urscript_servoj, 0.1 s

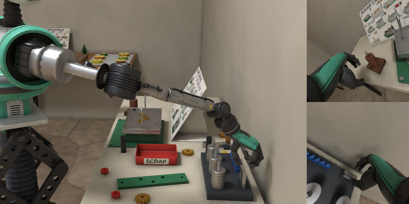R joints 80 52 -104 44 76 -37 44, 607 -565 118, 0 1 -100, 80 -60 0, 32, tips 15 23 124, 23 70 125, 6 70 125, -10 40 66, -21 39 59. L joints 57 71 -80 96 22 -26 67, 563 358 126, 29 -1 -96, -96 0 -29, 43, tips 15 -17 125, 24 -76 125, 7 -76 125, -10 -40 66, -21 -39 60. Torso joints 338. Base. Camera -199 -1276 692, 50 81 -33, 85 -52 0
servoj([1.3955, 0.9154, -1.8207, 0.7696, 1.3316, -0.6419, 0.7660]) # right
rq_move(169) # right
set_thumb([0.015, 0.023, 0.124]) # right
set_index([0.023, 0.070, 0.125]) # right
set_middle([0.006, 0.070, 0.125]) # right
set_ring([-0.010, 0.040, 0.066]) # right
set_little([-0.021, 0.039, 0.059]) # right
servoj([0.9929, 1.2368, -1.4031, 1.6766, 0.3827, -0.4597, 1.1770]) # left
rq_move(139) # left
set_thumb([0.015, -0.017, 0.125]) # left
set_index([0.024, -0.076, 0.125]) # left
set_middle([0.007, -0.076, 0.125]) # left
set_ring([-0.010, -0.040, 0.066]) # left
set_little([-0.021, -0.039, 0.060]) # left
set_torso([0.338])
set_base([0.000, 0.000, 0.0000])

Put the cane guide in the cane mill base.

servoj([1.3926, 0.9141, -1.8187, 0.7657, 1.3365, -0.6385, 0.7567]) # right
rq_move(170) # right
set_thumb([0.015, 0.024, 0.124]) # right
set_middle([0.006, 0.069, 0.125]) # right
set_ring([-0.010, -0.040, 0.067]) # left
